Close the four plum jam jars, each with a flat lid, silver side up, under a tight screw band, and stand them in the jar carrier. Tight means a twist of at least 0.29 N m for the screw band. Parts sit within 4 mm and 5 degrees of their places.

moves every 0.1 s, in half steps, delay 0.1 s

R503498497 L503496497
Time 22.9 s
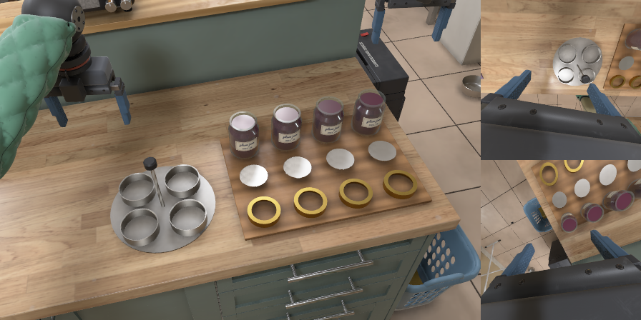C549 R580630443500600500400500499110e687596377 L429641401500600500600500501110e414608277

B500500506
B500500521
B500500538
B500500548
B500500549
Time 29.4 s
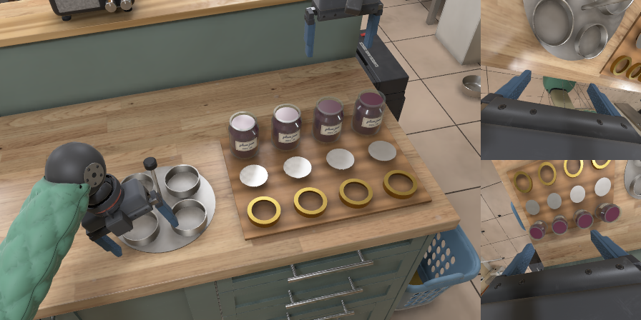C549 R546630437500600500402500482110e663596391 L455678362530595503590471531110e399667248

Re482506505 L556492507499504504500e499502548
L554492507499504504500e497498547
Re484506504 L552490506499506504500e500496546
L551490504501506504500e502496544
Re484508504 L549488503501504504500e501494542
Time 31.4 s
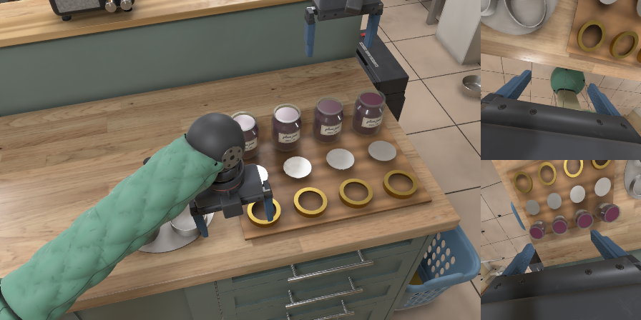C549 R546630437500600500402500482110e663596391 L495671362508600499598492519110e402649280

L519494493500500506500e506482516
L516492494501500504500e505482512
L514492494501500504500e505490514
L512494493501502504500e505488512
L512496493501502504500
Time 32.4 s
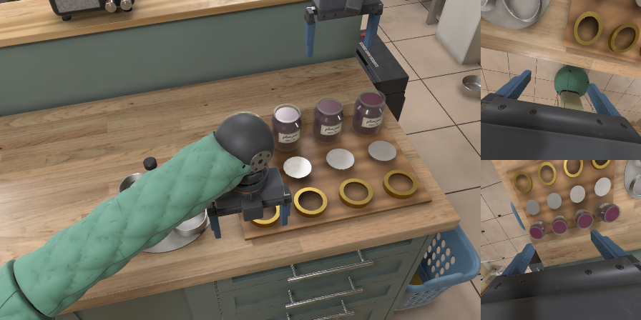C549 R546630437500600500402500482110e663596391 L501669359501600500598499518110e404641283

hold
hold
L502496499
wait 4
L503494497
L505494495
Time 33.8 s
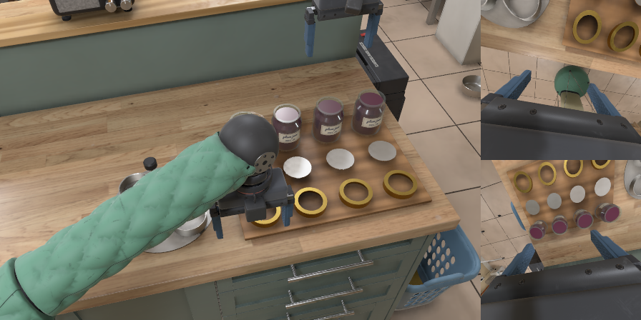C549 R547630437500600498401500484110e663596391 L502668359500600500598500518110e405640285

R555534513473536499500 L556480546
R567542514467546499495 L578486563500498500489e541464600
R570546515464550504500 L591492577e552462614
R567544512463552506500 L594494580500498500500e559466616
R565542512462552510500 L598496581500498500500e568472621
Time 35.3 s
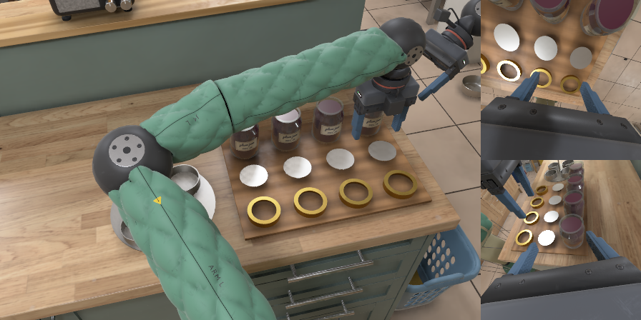C549 R592669452422553465459500591090e726641387 L569671418499600499597501524080e457622356

R519582515490532537500e550600476 L544578543
R500574506492520529500e524588490 L524576525502498499500
R490564499494510521500 L510562509
R487538496499504512500 L500538500
R493522496500502506500 L499522498
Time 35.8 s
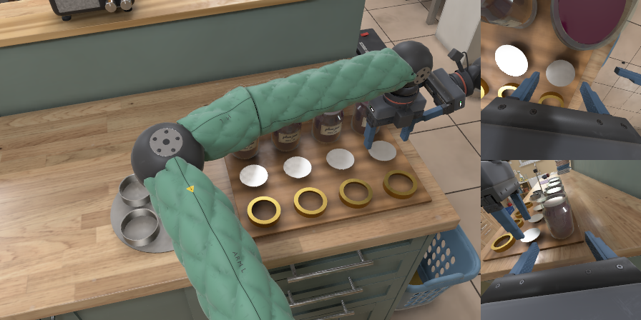C549 R594689456406528480479501598090e739663380 L579689427500600499597501525080e468630366

R497506495
L501502498
hold
hold
L497496497
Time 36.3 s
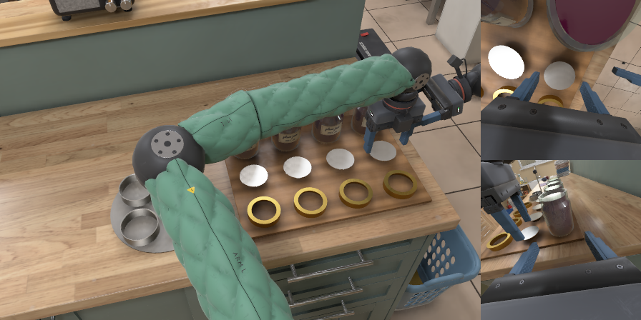C549 R594691455405526481480500598090e739667380 L579691427500600500597500525080e468632367

hold
R497496497 L497496497
R495494496 L495496496
R493492494 L493496496e503500503
Le507502506
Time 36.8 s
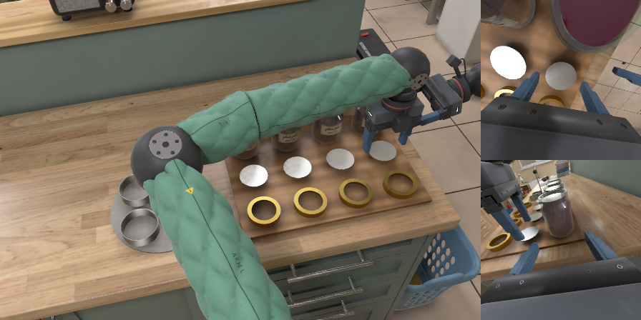C549 R594690455405526481480500598090e739666380 L578691427500600500597500525080e467632366

R499496498
hold
L498498499500500500496
L500504500
L502516501
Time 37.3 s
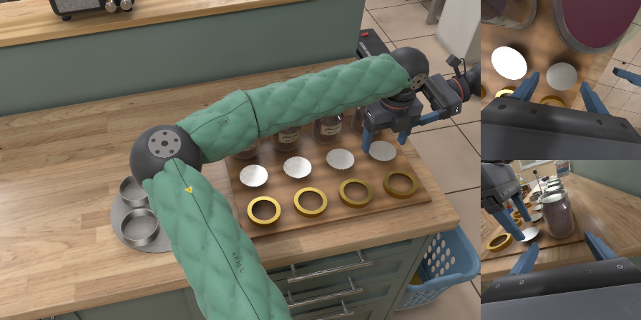C549 R593690455405526481480500598090e739666380 L578691427500600500597500525079e467631366

L502522499
L499520498
L499510498
L499504498
hold
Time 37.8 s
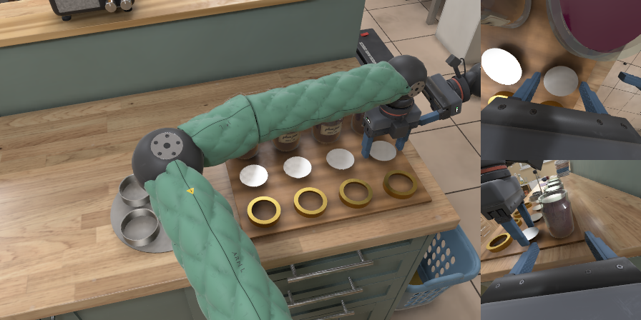C549 R593690455405526481480500598090e739666380 L578696427500600500597501525076e467634367

hold
L499498498500500500484
hold
hold
hold
hold
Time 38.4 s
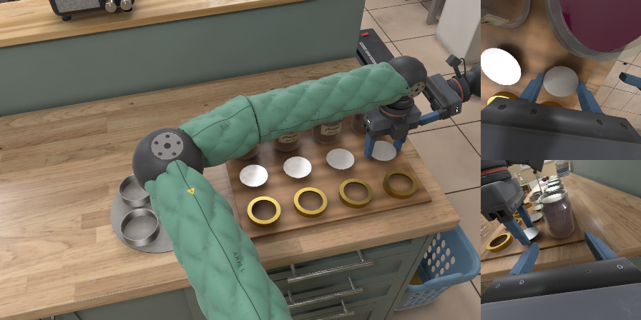C549 R593690455405526481480500598090e739666380 L578697427499600500597501525063e467634367

L499496498500500500495
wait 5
L501498498
hold
hold
L499494498
L499478498500498500500
L499456498500496500500
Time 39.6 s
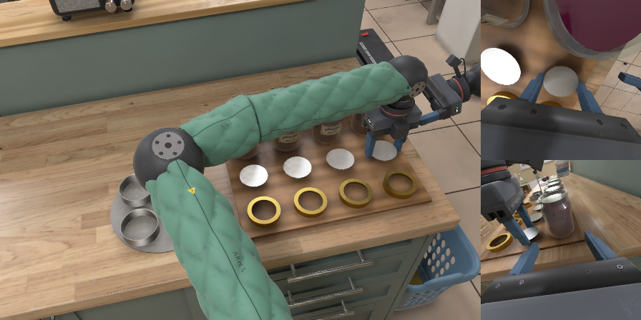C549 R593690455405526481480500598090e739666380 L578696427499600499597501525063e468634367

L499424498500494500500e511470497
L498400499500492500500e514456494
L497388512500488500500e520454495
L492396529500482500500e525462501
L484426566500476500500e534480512
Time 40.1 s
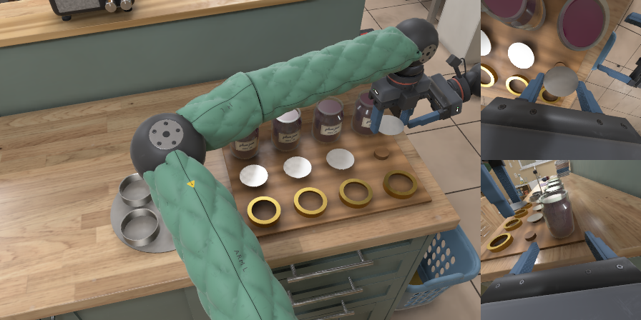C549 R593690455405526481480500598090e739666380 L578674429499600499594501533063e469624365

L475470597500472500500e543504524
L476502595502476501500e542518528
L481516569502480501500e532522526
L490516537502488501500e522520518
L494514513502494501500
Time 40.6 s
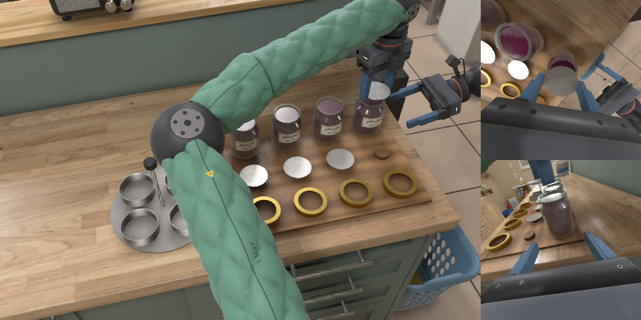C549 R593690455405526480480500598090e739666380 L574670451500600499585501552063e477622368

L496508501
hold
hold
hold
L499508496
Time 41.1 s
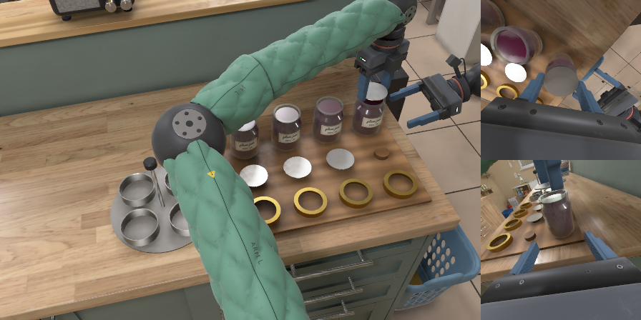C549 R593690455405526481480500598090e739666380 L573671451499600499585501553063e477623368

L499518496
L499516498
L499508498501500498510
hold
hold
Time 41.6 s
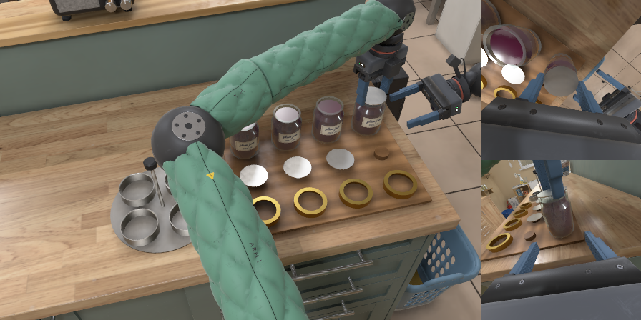C549 R593690455405526481480500598090e739666380 L573675451500600499585500553063e477625369

hold
hold
hold
R483496493 L500478494500498500508
R465496490 L501462482500496500511
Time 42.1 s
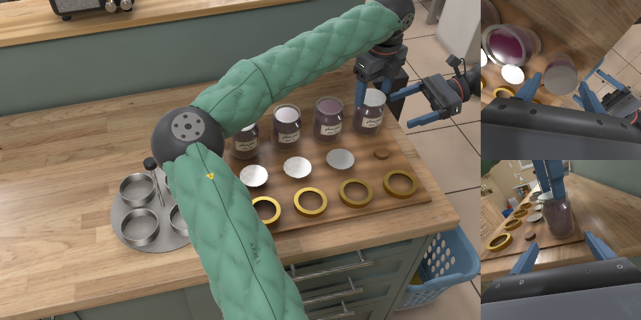C549 R593690455405526481480500598090e739666380 L573675451500600499585500553081e476625369

R450498486 L509464444502484501500e496480491
R444498486 L518478405500472500500e483474481
R440496485 L524490384500466500500
R440496485 L526500374500464500500
R444498486e457504530 L526516376500462500500e482486483
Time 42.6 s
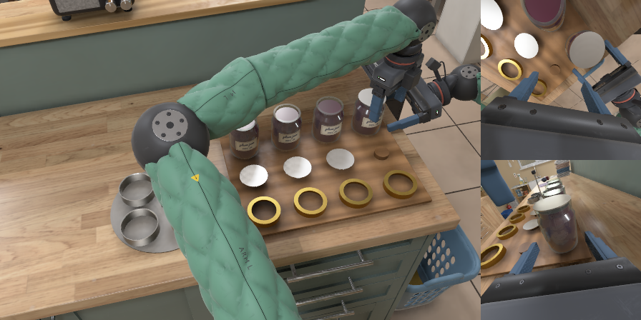C549 R579690452405526481480500598090e733666385 L578669431500600500572500570084e471618363

R451498489e462502527 L526532385498462499500e487492488
R465496490e469506521 L521556400498466499500e490508497
R479496492500500500486e477508514 L517574422498470499500e494522507
R491496495 L509576451498476499500e498530514
R497498497500500500472 L505566474498486499500e500532516
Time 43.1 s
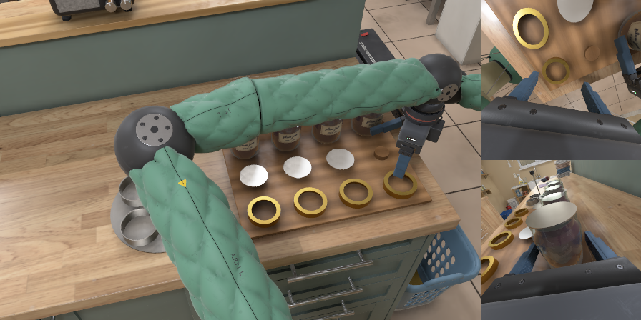C549 R570690450405526480480500598090e726665390 L583683405499600500547500588084e467615359

R499498498 L499548487500492500500
L500526494
L499508498
L499500498
hold
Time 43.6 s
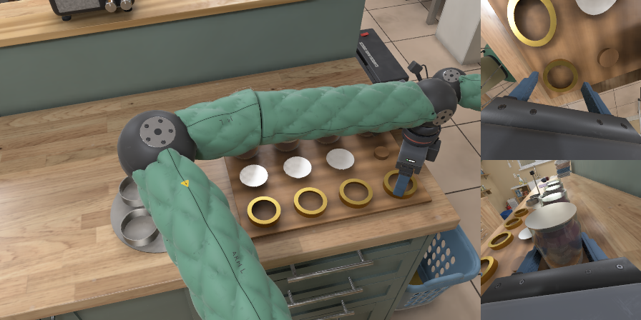C549 R570690450405526480480500598072e726665390 L583692403499600500542500591084e466619361

hold
L497512497
L497526497
L497528497
L499520498
L499510498
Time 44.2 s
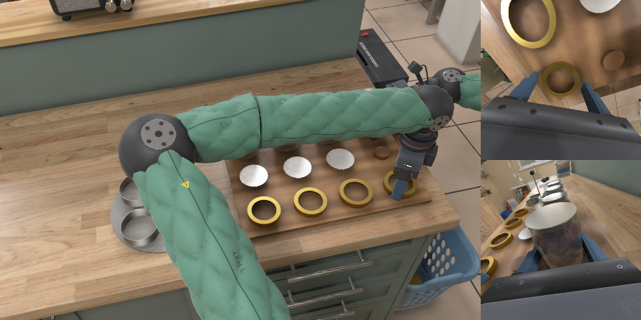C549 R570690450405526480480500598072e726665390 L583696403499600500542500591084e466621362

L499502498
hold
L499498498500500500481
hold
hold
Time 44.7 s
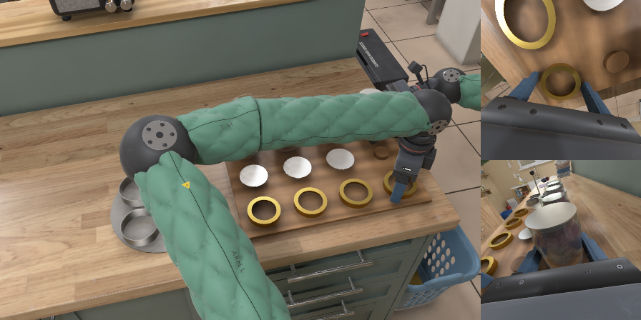C549 R570690450405526480480500598072e726665390 L583698403499600500542501591070e466622362

hold
hold
L499496498501500498492
hold
L499498498500500500500
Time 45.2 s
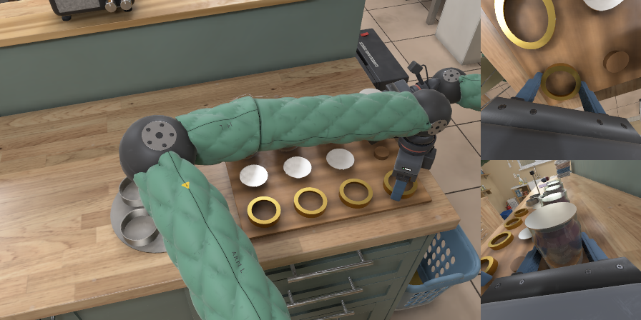C549 R570690450405526480480500598072e726665390 L583698403500600500542500591070e466623362

L499498498
L499486498500498500500
L499466498500496500500
L498438501500490500500e504476493
L495410509500484500500e508458486
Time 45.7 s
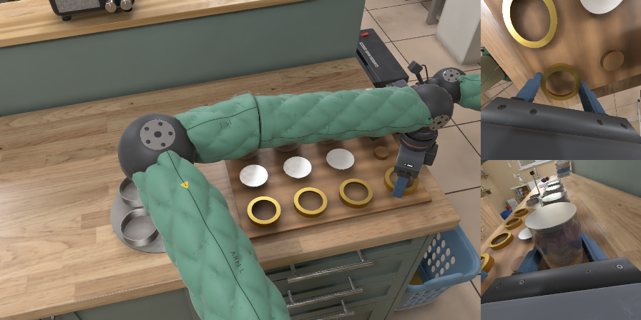C549 R570690450405526480480500598072e726665390 L583692404499600500539500592070e466619361

L492394529500478500500
L486394556500470500500
L481418584500466500500
L477448608500464500500
L473474621502464501500e540506528
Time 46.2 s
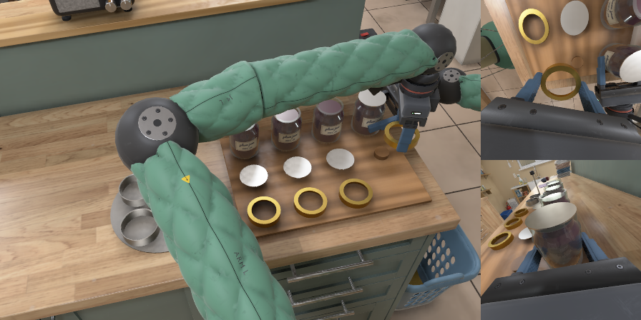C549 R570690450405526480480500598072e726665390 L580670418500600499516501599070e468610358

L471490629502466501500e547512534
L472498615502470501500e546518536
L477506591502474501500e541522532
L485508562504480501500
L490510535504486501500
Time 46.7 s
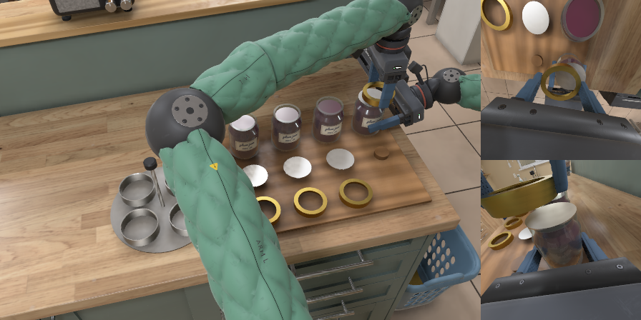C549 R570690450405526480480500598072e726665390 L574669448500600499487501599070e478611364

L494508513502492501500
hold
hold
hold
L499506498
L499514498
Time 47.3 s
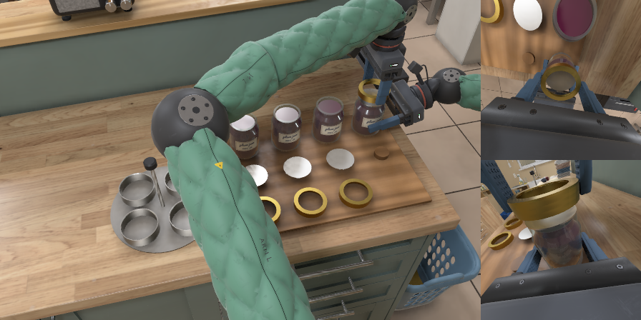C549 R570690450405526480480500598072e726665390 L573671451499600500482500598070e480613365

L499520498
L499516496
L499512496
L499506498500508500500
L499502498500548500500e506524514
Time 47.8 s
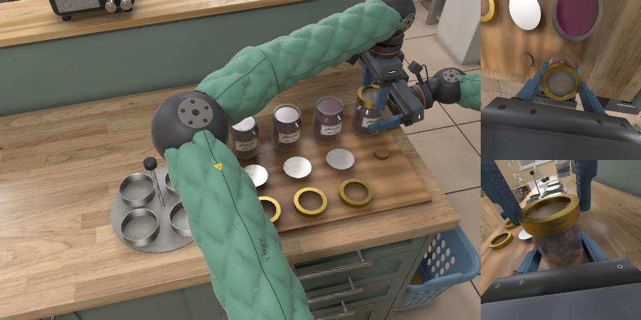C549 R570690450405526480480500598072e726665390 L573675451499600500483500599071e479615366

L501502498500590500500
L501502498500612500500e503544519
L501502498501614498500
R497498497 L501502498501614498500e502542517
L501502498501616498500
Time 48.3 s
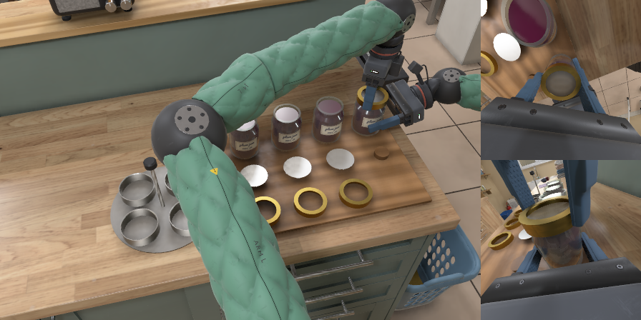C549 R570690450405526480480500598072e726665390 L573676451499600500563501578070e477622368

L501502498501618498500e505540518
L501502498499616498500
L501502498499616498500e508538517
L501502496499614498500
L501502496501616498500e506536514
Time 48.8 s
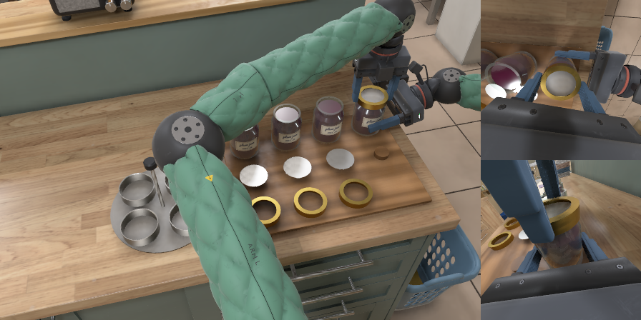C549 R570690450405526480480500598072e726665390 L573676451499600500600501493070e476628370

L501502496499616498500
L501502496499616498500e508534515
L499502496499614498500
L499502496499610498500e509530513
L499502496498610499500
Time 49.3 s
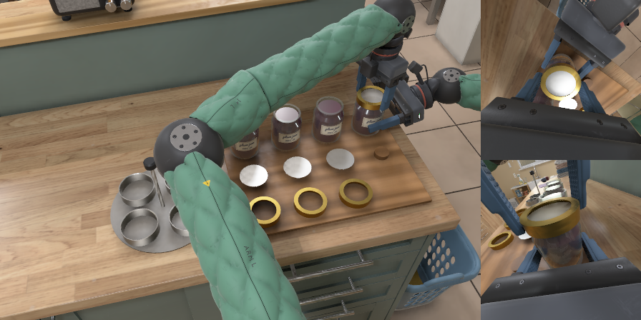C549 R570690450405526480480500598072e726665390 L573676451499600500535500406070e476635372

L499500496498612499500e511530513
L499502498498612499500
L499502496498612499500e509526511
L499502496498610499500
L499502498498610499500e511526511
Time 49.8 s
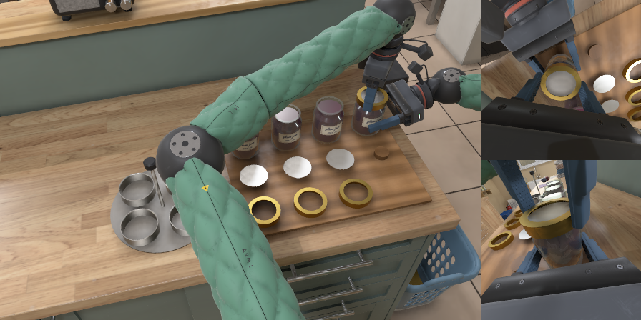C549 R570690450405526480479500598072e726665390 L573676451499600501438500421070e475640373

L499502498498610499500
L499502498498610499500e510524509
L499502498498610499500
L499502498500610500500e510522509
L499502498500596500511
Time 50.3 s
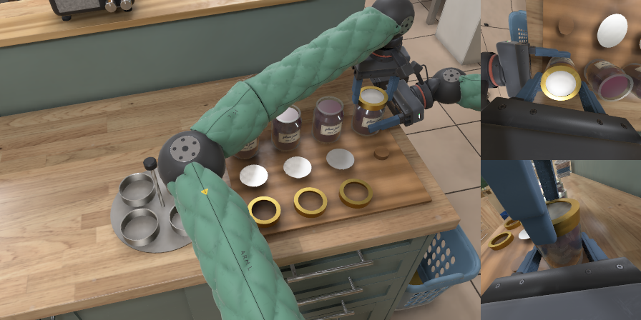C549 R570690450405526480480500598072e726665390 L573676451500600500400500501070e476643373

L499500498500556500500
hold
hold
L499496498500486500500
L499496498500446500500e511498505
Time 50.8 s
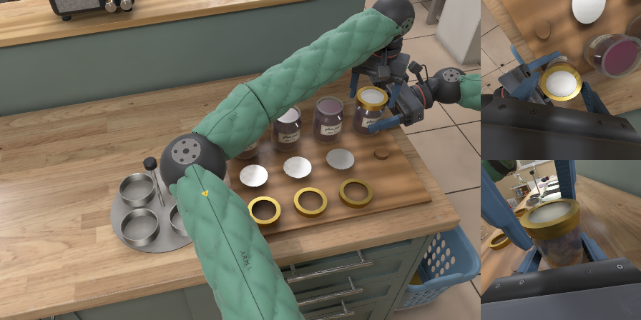C549 R570690450405526480480500598072e726665390 L573677451499600500410500544081e476645374

L499496498500410500500
L499494498500394500500e508494502
L499496498500392500500
L499496498502390501500e508494502
L499498498502392501500
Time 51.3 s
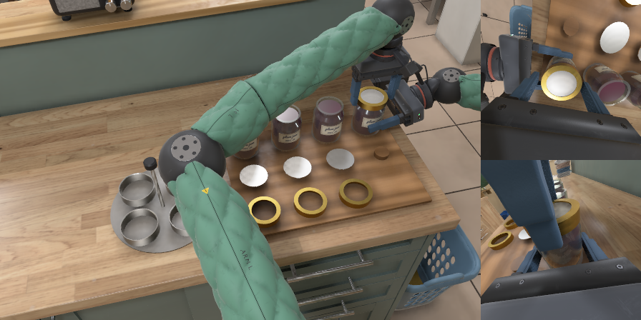C549 R570690450405526480480500598072e726665390 L574676451500600499405500470081e476642373

L499496498500392500500e510492503
L499496498500390500500
L497496497500392500500e510490503
L497498497500392500500
L499496498500392500500
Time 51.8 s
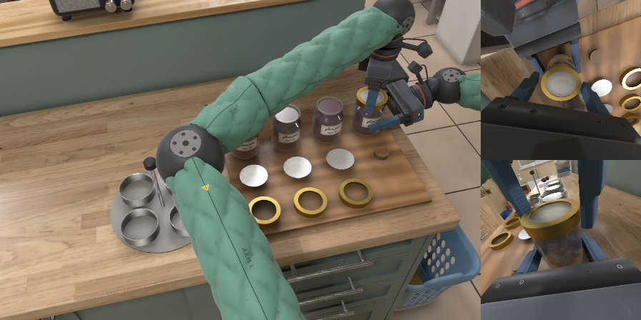C549 R570690450405526480480500598072e726665390 L573677451500600500475500403081e476637372

L499498498500390500500e512490503
L499496498500386500500
L499494496500386500500e512488503
L499498496500394500479
L499498498500432500500
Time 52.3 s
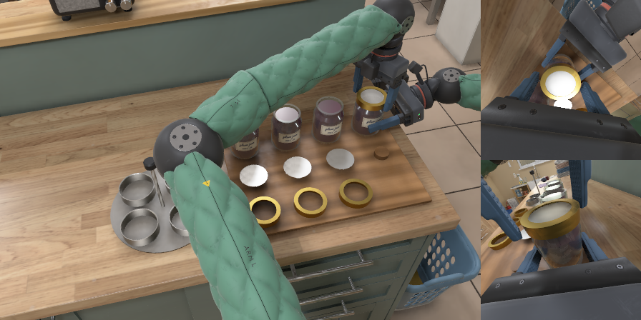C549 R570690450405526480480500598072e726665390 L573676451500600500570500429081e476633371

hold
hold
hold
L499496496500500500500
L499496496500508500500
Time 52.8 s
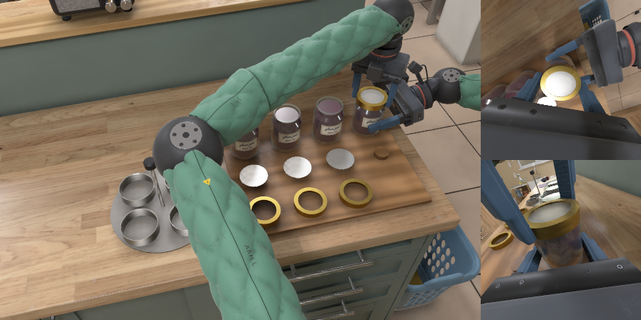C549 R570690450405526480480500598072e726665390 L573677451500600500588500453071e476632371

L499498498500548500500e512514510
L499498498500590500500
L499498498500608500500e511528513
L499498498501614498500
L499498498501614498500e508526510
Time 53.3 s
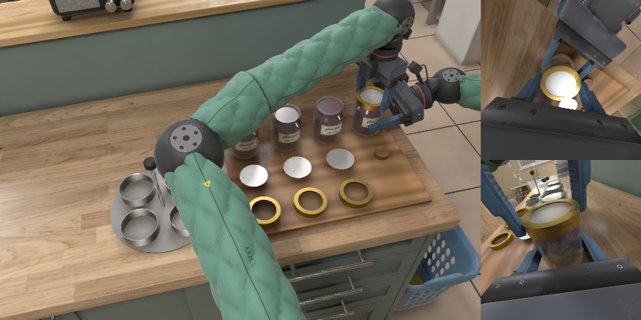C549 R570690450405526480480500598072e726665390 L573677451499600499542500409071e476634371

L499498498501610498500
L499498498500610500500e511524511
L499498498500608500500
L501498498500608500500e511526511
L499498498501608498500
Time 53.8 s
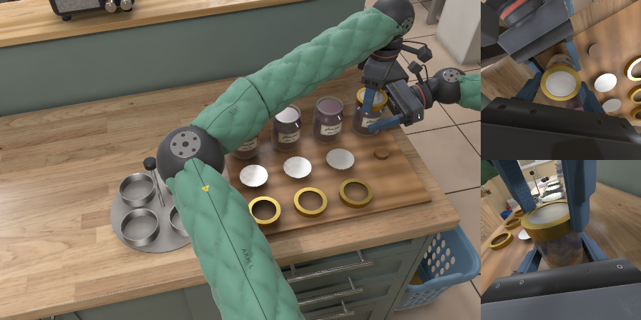C549 R570690450405526480480500598072e726665390 L573677451499600500444499417071e476639372

L499498498501608498500e508520508
L499498498501606498500
L501498498500610500500
L501498498498610499500e512522510
L501498498499608498500
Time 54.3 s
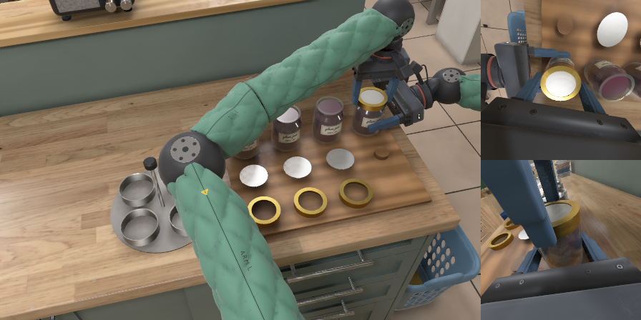C549 R570690450405526481480500598072e726665390 L573677451499600500400499502071e476643373

L501498498501576498500
L499498496500536500500
L499498496500512500500
hold
R497498495500494500518
hold
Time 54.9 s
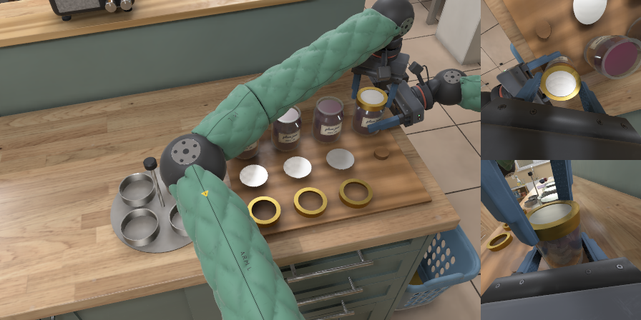C549 R570690450405525482482500598072e727665389 L573677451499600500409500542071e476645374

hold
L499498498
hold
L499482498500496500500
L499460498500490500500e515484504
